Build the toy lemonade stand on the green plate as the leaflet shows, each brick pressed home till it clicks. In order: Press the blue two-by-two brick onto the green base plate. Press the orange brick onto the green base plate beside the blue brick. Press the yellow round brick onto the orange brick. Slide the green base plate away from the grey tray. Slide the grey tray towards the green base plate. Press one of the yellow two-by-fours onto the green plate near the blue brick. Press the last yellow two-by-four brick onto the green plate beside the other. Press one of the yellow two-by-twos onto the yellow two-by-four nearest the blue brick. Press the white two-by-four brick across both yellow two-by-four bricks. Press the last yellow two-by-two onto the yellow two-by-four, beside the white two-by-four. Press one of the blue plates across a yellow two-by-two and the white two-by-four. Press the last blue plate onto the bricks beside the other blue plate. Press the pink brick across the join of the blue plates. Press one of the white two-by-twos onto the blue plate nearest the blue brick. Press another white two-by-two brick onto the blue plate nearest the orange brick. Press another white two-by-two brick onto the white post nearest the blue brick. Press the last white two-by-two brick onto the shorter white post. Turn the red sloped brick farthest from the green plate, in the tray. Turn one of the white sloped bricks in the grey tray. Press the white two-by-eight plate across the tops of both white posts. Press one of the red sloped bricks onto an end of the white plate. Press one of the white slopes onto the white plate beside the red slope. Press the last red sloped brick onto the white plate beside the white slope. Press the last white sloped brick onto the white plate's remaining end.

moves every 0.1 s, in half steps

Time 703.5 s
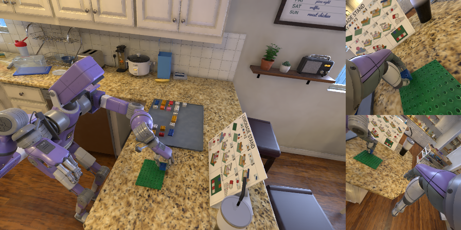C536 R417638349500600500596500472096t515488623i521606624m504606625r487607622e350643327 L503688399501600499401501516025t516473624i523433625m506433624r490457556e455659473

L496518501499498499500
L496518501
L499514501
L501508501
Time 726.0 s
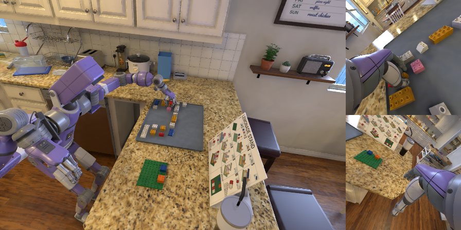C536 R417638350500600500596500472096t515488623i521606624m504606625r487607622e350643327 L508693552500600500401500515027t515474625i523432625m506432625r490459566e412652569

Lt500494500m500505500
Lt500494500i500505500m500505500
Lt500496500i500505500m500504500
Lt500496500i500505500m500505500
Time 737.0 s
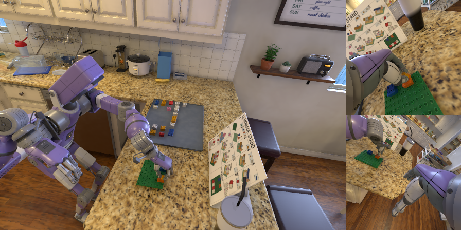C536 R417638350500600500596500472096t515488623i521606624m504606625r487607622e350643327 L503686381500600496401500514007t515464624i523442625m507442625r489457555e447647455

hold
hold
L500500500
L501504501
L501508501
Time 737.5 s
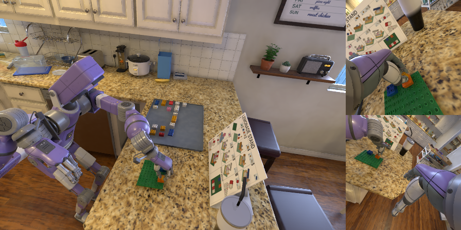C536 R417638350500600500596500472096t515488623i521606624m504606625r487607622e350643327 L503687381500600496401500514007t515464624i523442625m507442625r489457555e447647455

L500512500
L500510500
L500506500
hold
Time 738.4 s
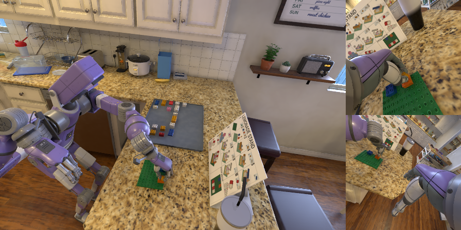C536 R417638350500600500596500472096t515488623i521606624m504606625r487607622e350643327 L503688381500600496401501514007t515464624i523442625m507442625r489457555e447648456

hold
hold
L500506500
L500500500
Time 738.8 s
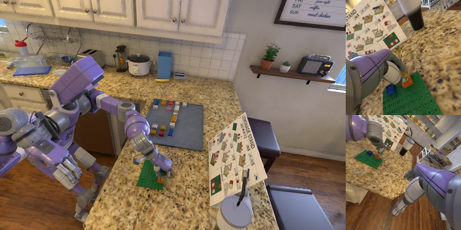C536 R417638350500600500596500472096t515488623i521606624m504606625r487607622e349643327 L503688381500600496401501514007t515464624i523442625m507442625r489457555e447648456

L500496500
L500490500
hold
hold
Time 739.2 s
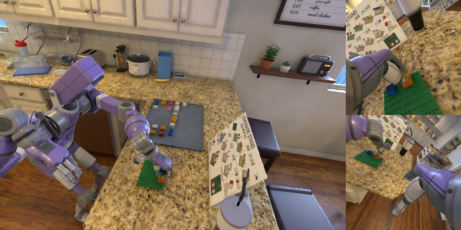C536 R417638350500600500596500472096t515488623i521606624m504606625r487607622e350643327 L503687381500600496401500514007t515464624i523442625m507442625r489457555e447648455

hold
L503492500500498500500
L503488500
L501494501500498500500
L501504501
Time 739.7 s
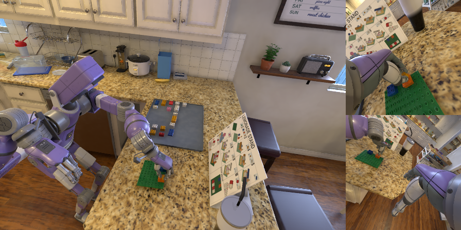C536 R417638350500600500596500472096t515488623i521606624m504606625r487607622e350643327 L503685381500600496401500512007t515464624i523442625m507442625r489457555e447647455

L500506503t501482493
L497502503
L497500503
L496500499e500492503
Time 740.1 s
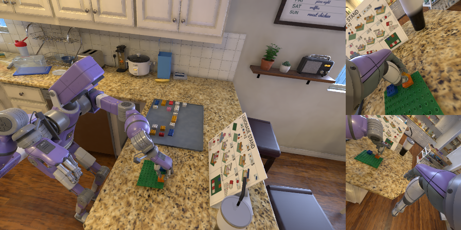C536 R417638350500600500596500472096t515488623i521606624m504606625r487607622e350643327 L503686382500600496401500512007t515464624i523442625m507442625r489457555e447647456

hold
L497500497
L499500496
L501500496
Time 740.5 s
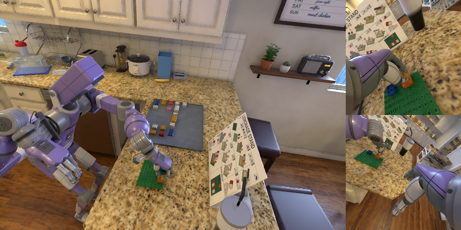C536 R417638350500600500596500472096t515488623i521606624m504606625r487607622e350643327 L503686381500600496401500512007t515464624i523442625m507442625r489457555e447646455

hold
L503500500
L503500503
L501500504
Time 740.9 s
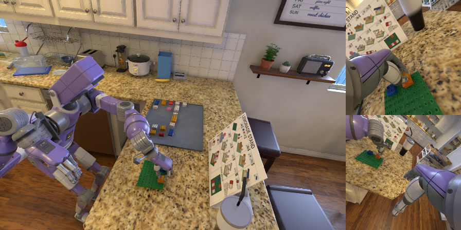C536 R417638350500600500596500472096t515488623i521606624m504606625r487607622e350643327 L503686381500600496401500512007t515464624i523442625m507442625r489457555e447646454

hold
L500500503
L499500501
L497500500
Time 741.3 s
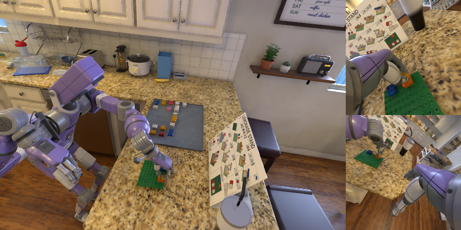C536 R417638350500600500596500472096t515488623i521606624m504606625r487607622e350643327 L503686382500600496401500512007t515464624i523442625m507442625r489457555e447647455

hold
L499500499
L500500497
hold
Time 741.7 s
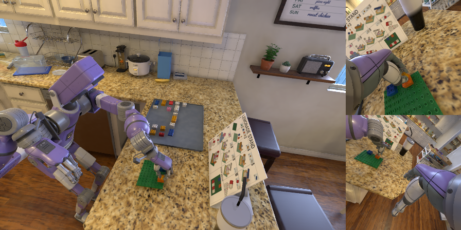C536 R417638350500600500596500472096t515488623i521606624m504606625r487607622e350643327 L503686381500600496401500512007t515464624i523442625m507442625r489457555e447647455

hold
hold
L501504501
L501508501
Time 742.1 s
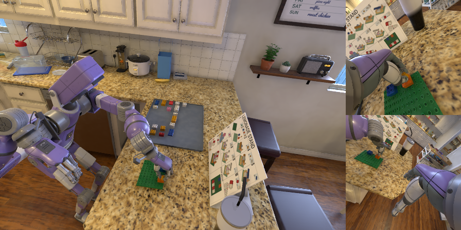C536 R417638350500600500596500472096t515488623i521606624m504606625r487607622e350643327 L503687381500600496401500512007t515464624i523442625m507442625r489457555e447647455

L500510500
L500510500
L500506500
hold
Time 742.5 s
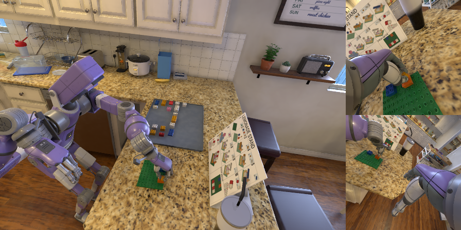C536 R417638350500600500596500472096t515488623i521606624m504606625r487607622e350643327 L503688381500600496401501512007t515464624i523442625m507442625r489457555e447648455

hold
L500508500
L500510500
L500512500
L500514500
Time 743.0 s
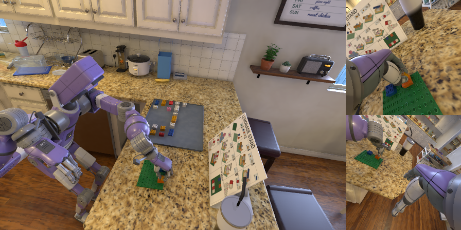C536 R417638350500600500596500472096t515488623i521606624m504606625r487607622e350643327 L503688381500600496401501512007t515464624i523442625m507442625r489457555e447648455

hold
hold
L500500503
L499486507
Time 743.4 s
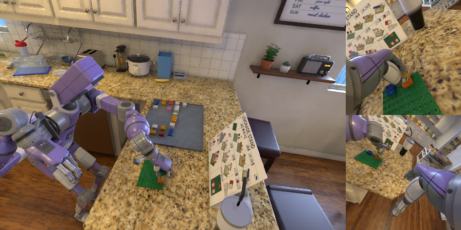C536 R417638349500600500596500472096t515488623i521606624m504606625r487607622e350643327 L503688382500600496401500512007t515464624i523442625m507442625r489457555e447648456

L500470523501500501500
L497458542e524472547
L495468571e539478580
L493484589501502501500t501483494i498510496e540490604
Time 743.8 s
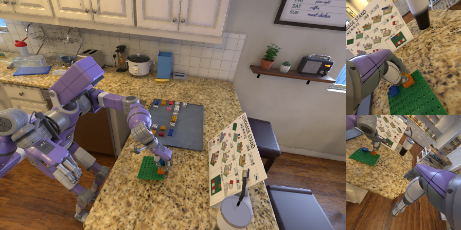C536 R417638349500600500596500472096t515488623i521606624m504606625r487607622e350643327 L502681393500600497401501512007t515464624i523442625m507442625r489457555e452644466

L493496600e536500609
L493498600e525500606
L492500605504500501500
L492500602
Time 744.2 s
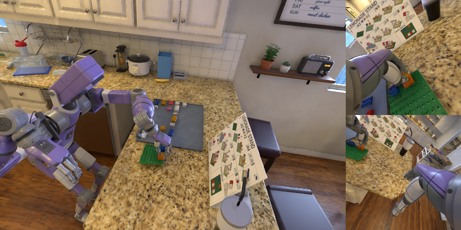C536 R417638350500600500596500473096t515488623i521606624m504606625r487607622e349642327 L501681412500600498401501513007t514464624i523443625m507442625r489457555e459644490

L493504603503502503500
L495504605
L493502606e486502602
L493504603504500501500e481500596
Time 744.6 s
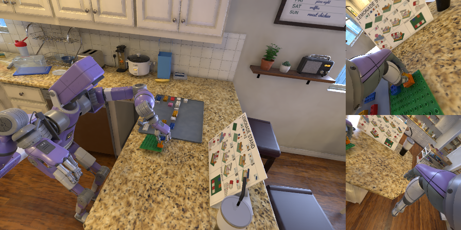C536 R417638349500600500596500472096t515488623i521606624m504606625r487607622e349643327 L499681438500600499401500514007t514464624i523443625m507442625r489457555e458645512

L495514591e479510581
L496526569e480516562
L499538547501502501500e485516544
L499544524
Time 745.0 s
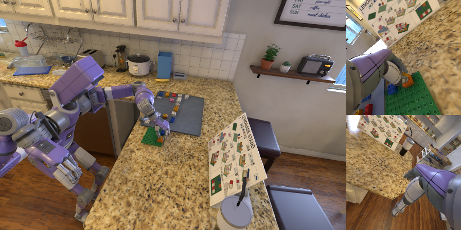C536 R417638350500600500596500473096t515488623i521606624m504606625r487607622e349643327 L498686450500600500401500515007t514464624i523443625m507442625r489457555e453648526

L499538510
L500532506
L500534506t503481493i499508497
hold
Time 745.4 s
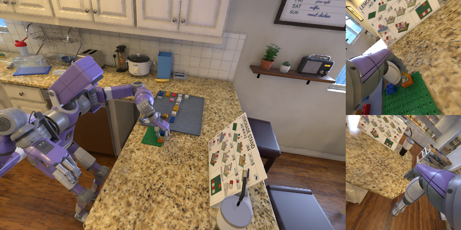C536 R416638350500600500596500472096t515488623i521606624m504606625r487607622e349643327 L498688451501600499401501515006t515463624i524442625m507442625r489457555e453650528

L501534504
hold
L501532504t502486495i498506498m499507497
L501520504t501495498i499502499m500502499
L503508503t500501500i500499500m500499500
L503504503t500502500
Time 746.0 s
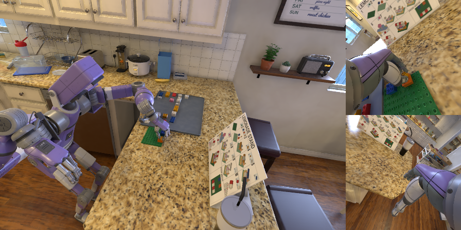C536 R417638349500600500596500472096t515488623i521606624m504606625r487607622e350643327 L498688451499600500401499515008t515464623i524441625m506441625r489457555e453650528

L500500503t500502500i500499500m500498500
L500498503t499502500i500498500m500497500
L501494501t499506500i500495500m500494500r500501502
L501482499t499509501i500490500m500492501r500501505
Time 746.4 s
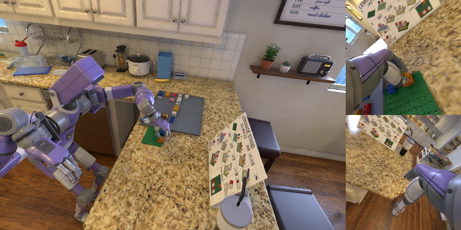C536 R417638350500600500596500472096t515488623i521606624m504606625r487607622e350643327 L498688452499600501401499515015t515467624i525438625m506438625r489457556e453649528

L499470499t500508501i499491500r501503506
L497462500i499495500m500496500r501502506
L496462504i499500500r501501505
L489474511501498501500i500501500r500500504
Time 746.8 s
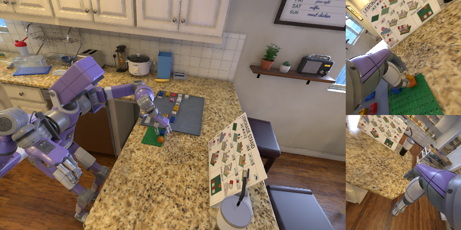C536 R417638350500600500596500473096t515488623i521606624m504606625r487607622e350643327 L498680452499600501401499515030t515475625i524430625m507431625r490460563e453647527

L483488514
L489498509
Lr500500501
L500500500
L500500500
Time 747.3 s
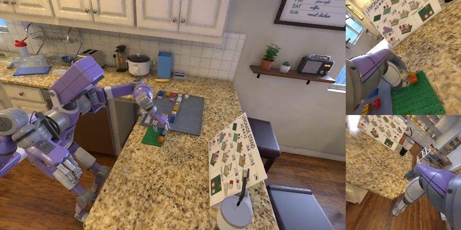C536 R417638350500600500596500472096t515488623i521606624m504606625r487607622e350643327 L495679454499600501401499514030t515476625i524431625m507431625r490460566e452646529

Lt500499500
L507498501i500501500m500501500
L514498503499502499500e499494501
L514500503
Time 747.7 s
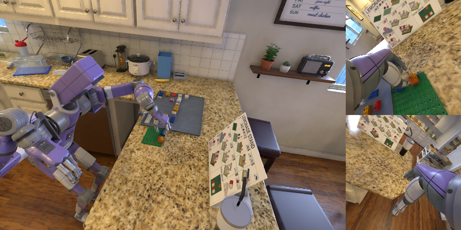C536 R417638350500600500596500472096t515488623i521606624m504606625r487607622e350643327 L497679455499600501401499515028t515475625i524431625m507432625r490460566e452645529

L514502503
L510502501
hold
hold
hold
